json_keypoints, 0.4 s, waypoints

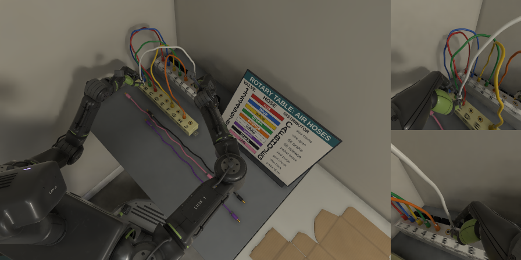R 717 -47 141, 23 63 -74, 94 -34 0, 2, tips 14 35 124, 16 58 126, 7 45 63, -10 43 56, -22 42 51. L 606 164 165, 42 -53 -74, -80 -61 -2, 2, tips 15 -35 124, 16 -58 126, 7 -45 62, -10 -44 55, -22 -42 51. Base. Camera 130 -299 1034, 38 16 -91, 42 -91 1
{"right": {"points": [690.3, -123.1, 229.5, 707.3, -43.4, 140.8, 727.7, -50.7, 140.7], "thumb": [14.1, 34.9, 124.4], "index": [15.6, 57.8, 125.8], "middle": [6.8, 45.2, 62.5], "ring": [-10.0, 43.1, 55.6], "little": [-21.7, 41.9, 50.9]}, "left": {"points": [556.0, 227.1, 253.6, 597.7, 157.3, 164.7, 614.8, 170.3, 165.1], "thumb": [14.6, -34.7, 124.3], "index": [15.7, -57.7, 125.6], "middle": [6.7, -44.8, 62.5], "ring": [-10.2, -43.7, 55.4], "little": [-21.9, -42.3, 50.7]}, "base": [0.0, 0.0, 0.000]}

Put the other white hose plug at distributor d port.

{"right": {"points": [690.7, -122.7, 229.1, 708.6, -43.2, 140.4, 727.4, -49.9, 140.5], "thumb": [16.4, 54.0, 117.4], "index": [18.9, 37.8, 117.8], "middle": [6.8, 45.2, 62.2], "ring": [-10.2, 43.4, 56.2], "little": [-21.3, 41.2, 51.0]}, "left": {"points": [557.4, 227.3, 252.3, 599.5, 157.9, 163.4, 615.5, 170.0, 163.8], "thumb": [16.4, -53.6, 117.4], "index": [18.8, -38.7, 117.7], "middle": [6.7, -44.8, 62.6], "ring": [-10.4, -43.1, 56.0], "little": [-21.4, -42.2, 51.0]}, "base": [0.7, 0.4, 0.000]}
